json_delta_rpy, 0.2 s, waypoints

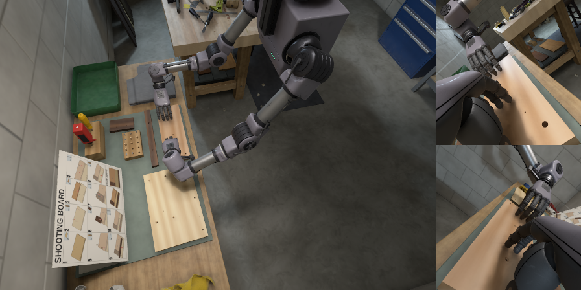R 519 -133 37, 0 20 -98, 0 98 20, 90, tips 15 -11 123, 25 94 126, 5 95 125, -15 95 122, -38 93 107. L 519 114 38, 0 -20 -98, 0 98 -20, 90, tips 15 11 123, 25 -94 126, 5 -94 125, -15 -94 122, -37 -90 109. Base. Camera 486 715 1109, -15 -47 -87, -97 25 2

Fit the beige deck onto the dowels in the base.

{"right": {"position": {"x": -0.6, "y": 6.6, "z": 6.0}, "rotation": {"roll": 0.8, "pitch": 0.0, "yaw": 0.1}, "grip": 0.78, "thumb": {"thumb_x": 0.0, "thumb_y": 19.0, "thumb_z": 2.0}, "index": {"index_x": 0.1, "index_y": -0.1, "index_z": 0.0}, "middle": {"middle_x": 0.0, "middle_y": -0.2, "middle_z": 0.0}, "ring": {"ring_x": -0.3, "ring_y": -0.7, "ring_z": 0.0}, "little": {"little_x": -0.2, "little_y": 0.0, "little_z": 0.0}}, "left": {"position": {"x": -1.1, "y": -5.5, "z": 6.0}, "rotation": {"roll": -0.7, "pitch": 0.0, "yaw": -0.1}, "grip": 0.77, "thumb": {"thumb_x": 1.0, "thumb_y": -20.0, "thumb_z": 2.0}, "index": {"index_x": 0.1, "index_y": -0.1, "index_z": 0.0}, "middle": {"middle_x": 0.0, "middle_y": -0.2, "middle_z": 0.0}, "ring": {"ring_x": -0.1, "ring_y": 0.1, "ring_z": 0.0}, "little": {"little_x": -0.4, "little_y": -3.5, "little_z": -1.6}}, "base": {"forward": 0.0, "left": 0.1, "turn_left": 0.0}}
